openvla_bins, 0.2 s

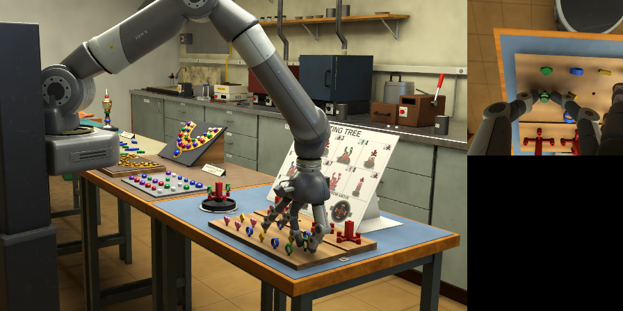R 175 206 1340, -1 98 20, -55 -17 81, 20, tips 0 -23 176, 30 123 159, 0 20 178, -30 123 158. Base. Camera 480, 1 -98 -19

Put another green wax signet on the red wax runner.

126 113 130 127 135 129 8 128 128 128 128 126 130 128 128 128 128 127 129 128 128 128
